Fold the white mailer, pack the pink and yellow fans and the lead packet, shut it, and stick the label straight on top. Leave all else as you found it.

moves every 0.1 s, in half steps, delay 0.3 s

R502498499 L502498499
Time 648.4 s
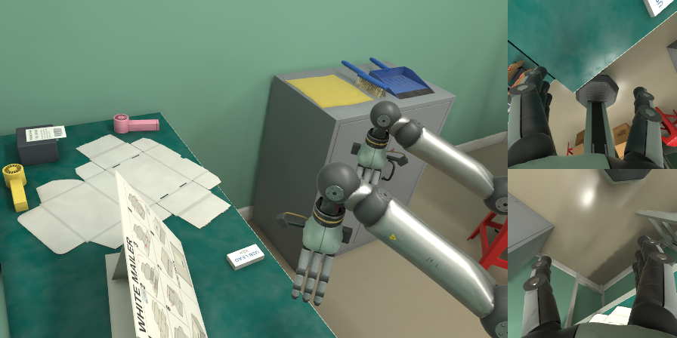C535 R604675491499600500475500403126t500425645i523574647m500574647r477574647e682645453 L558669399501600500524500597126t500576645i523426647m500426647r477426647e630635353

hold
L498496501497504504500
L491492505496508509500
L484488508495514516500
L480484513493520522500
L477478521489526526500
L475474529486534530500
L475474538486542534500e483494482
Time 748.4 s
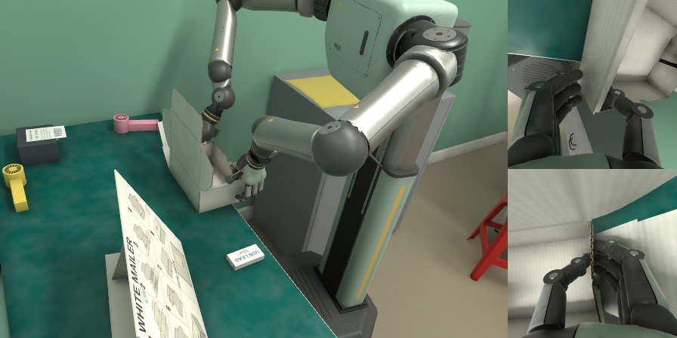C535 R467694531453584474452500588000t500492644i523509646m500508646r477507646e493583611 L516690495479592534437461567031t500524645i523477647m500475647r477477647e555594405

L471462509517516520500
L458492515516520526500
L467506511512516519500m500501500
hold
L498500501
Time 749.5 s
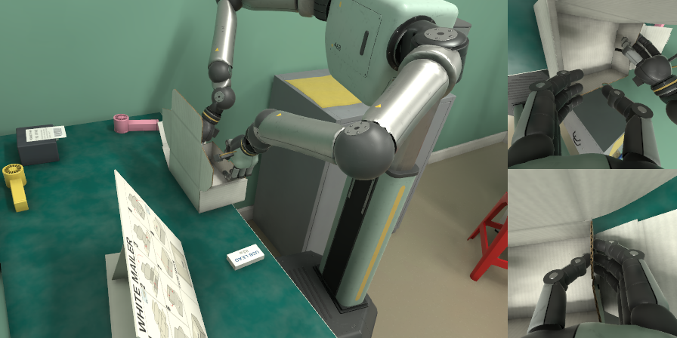C535 R467694531453584474452500588000t500492644i523509646m500508646r477507646e493583611 L507673497469579553460438568028t500524645i523478647m500478647r477478646e564590396

hold
L502516499500496500500
Rt500513494i500494498m500491497r500489495 L501530497500494500500e500514504
L501526497
L499512498499498503500
L502510499
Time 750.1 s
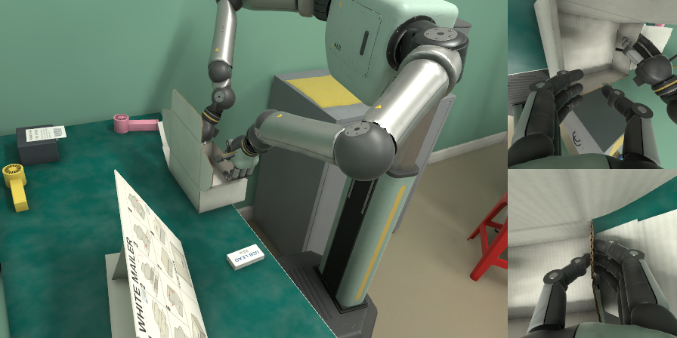C535 R467694531453584474452500588000t500492644i523509646m500508646r477507646e493583611 L507675497468579553459438567028t500524645i523478647m500478647r477478646e564591396

L503510501
L503510501
L502512499i500499500r500499500
L503516501r500497501
L501518502i500497501m500496501
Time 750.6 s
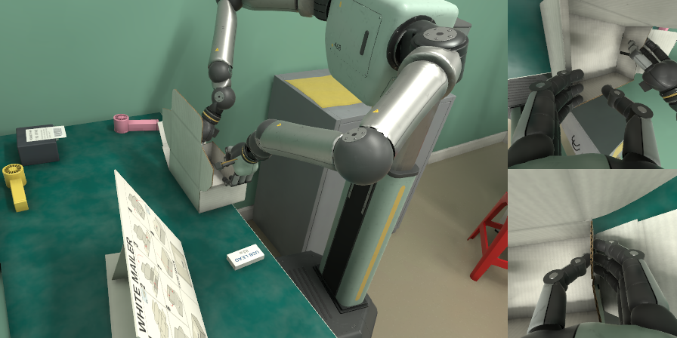C535 R468694531453584474452500588000t500492644i523509646m500508646r477506646e493583611 L507679496467579552458438567027t500524645i523479646m500479646r477479646e565593397

Li500495501m500495501r500495502
Li500494502m500494502r500493502
L501514502i500493502m500493502
Lm500492502r500491502
Li500492502m500491502r500491502
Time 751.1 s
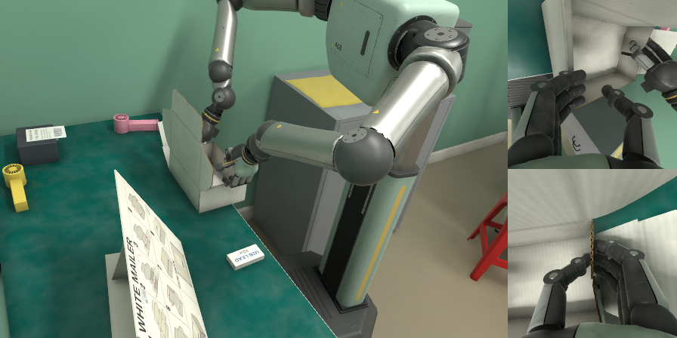C535 R468694531453584474452500588000t500492644i523509646m500508646r477506646e493583611 L507680496467579552458438567024t500524645i523482645m500482645r477482645e564593397

Li500491502m500490502r500490503
Rt500510496i500495499m500493498r500492497 Li500491503m500490503r500490503
Rt500503499i500498500m500498499r500497499 Li500491503m500490503r500489503
Rt500499500i500501500m500501500r500501500 Li500491503m500490503r500489503
Lm500490502
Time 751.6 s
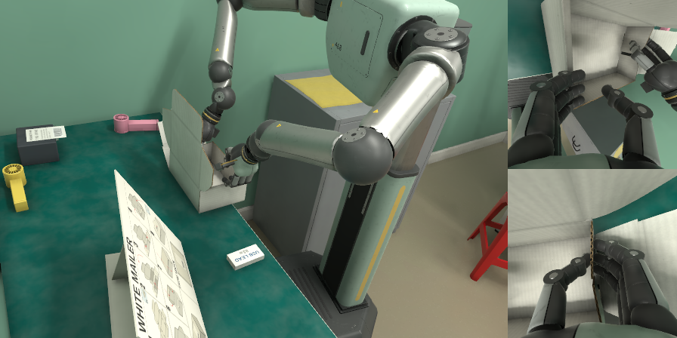C535 R468694531453584474452500588000t500492644i523509646m500508646r477506646e493583611 L507680496467579551458439567025t500524645i523480646m500481646r477481645e564593397

Rt500499500m500501500 Li500491502m500490502r500489503
Ri500501500m500501500r500501500 Lm500490502
Rt500497500i500503500m500503500r500503500 Lm500490502
Rt500492500i500507500m500507500r500509500 Li500491502m500490502
Rt500488500i500510500m500510500r500511500 Lr500489502
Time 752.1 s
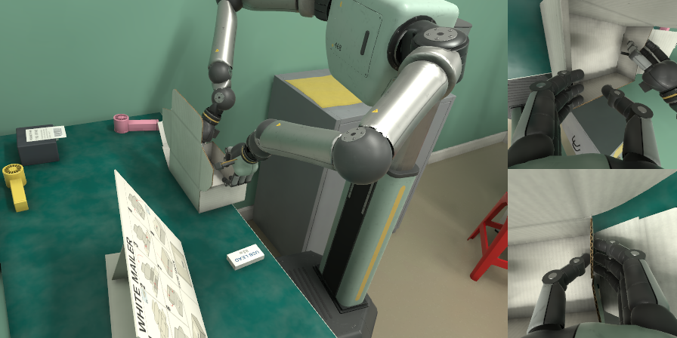C535 R468695532454585475452500588002t500490645i523511646m500509647r477508647e493583610 L507680497467579551458439567027t500524645i523479647m500479646r477479646e564593397

Rt500490500 Lm500489502
Ri500504500
Li500491502r500488502
R503494501r500502500 L504518498
R518462513499500498500t500496500i500504500m500504500r500505500 L504508498
